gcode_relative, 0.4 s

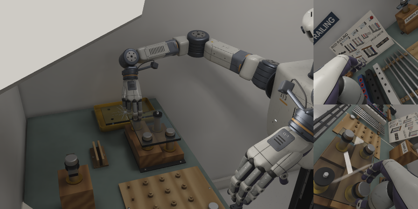R 552 -369 924, 0 -1 -100, 15 99 -1, 43, tips 15 18 124, 24 75 126, 6 76 125, -10 40 66, -21 39 60. L 459 305 1135, 0 0 -100, -100 0 0, 96, tips 15 12 123, 21 -106 124, 4 -106 125, -13 -107 122, -28 -104 102. Base. Camera 798 692 1596, -26 -83 -50, -96 30 0

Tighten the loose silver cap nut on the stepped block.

T1 G91 G1 X0.0 Y0.6 Z0.1 A0.3 B-0.3 C48.0 S41.7
T1 M100 (thumb) -0.1 2.4 0.0
T1 M100 (index) 0.4 -2.6 0.0
T1 M100 (middle) 0.0 -2.6 0.0
